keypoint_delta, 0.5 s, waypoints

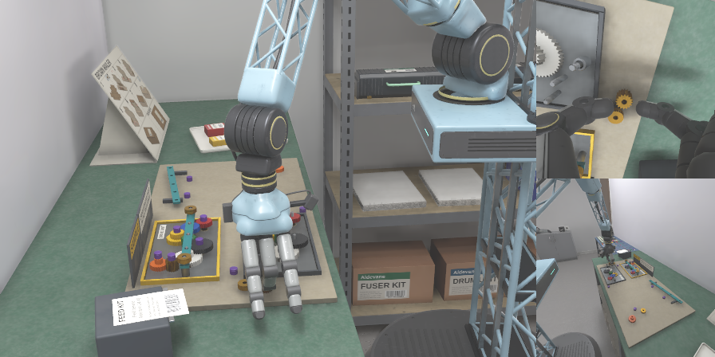R -28 601 1020, 1 100 -2, 19 -2 -98, 29, tips 0 -28 158, 30 124 157, 0 24 160, -30 120 161. Base. Camera 639, -1 37 93, 100 3 0

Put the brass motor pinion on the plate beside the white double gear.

R501505500500500496499500505t500501499i500501500m500499500r500504497 B500500500
